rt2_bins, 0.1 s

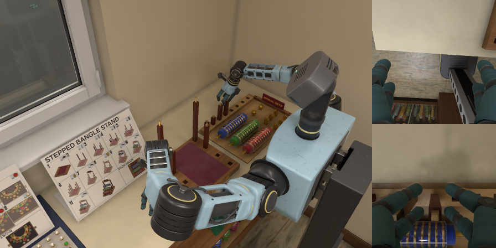R 609 -426 126, 30 -2 -95, -5 -100 0, 30, tips 19 -23 131, 19 23 131, -19 23 131, -19 -23 131. L 368 300 256, 0 0 -100, 0 -100 0, 112, tips 19 66 131, 19 -66 131, -19 -66 131, -19 66 131. Base. Camera -126 751 1174, 48 -57 -66, -76 -65 0

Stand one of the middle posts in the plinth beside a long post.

0 128 128 128 128 128 128 187 128 128 128 128 128 128 128 128 128 128 128 128 128 128 128 128 128 128 0 128 128 128 128 128 128 128 128 128 128 128 128 128 128 128
